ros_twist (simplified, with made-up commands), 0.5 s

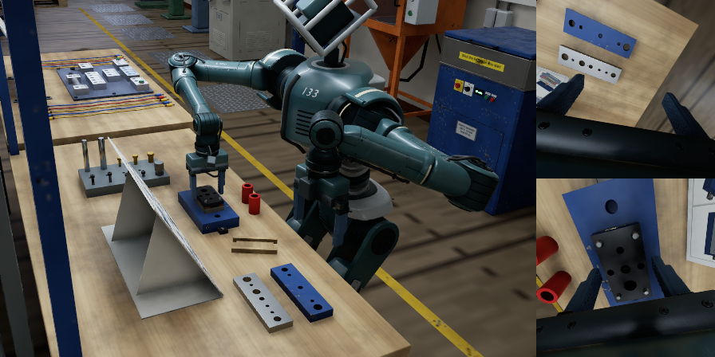R 329 -127 73, 0 0 -100, 100 1 0, 71. L 287 401 239, 0 0 -100, -18 98 0, 110. Base. Camera 821 1221 809, -41 -80 -43, -90 44 4

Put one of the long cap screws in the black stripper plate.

right_twist: {linear: {x: 0.076, y: -0.129, z: 0.081}, angular: {x: 0.00, y: 0.00, z: 0.00}}
right_gripper: {position: 0.028}
left_twist: {linear: {x: 0.000, y: 0.000, z: 0.000}, angular: {x: 0.00, y: 0.00, z: 0.00}}
left_gripper: {position: 0.110}
cmd_vel: {linear: {x: 0.000, y: 0.000}, angular: {z: 0.000}}
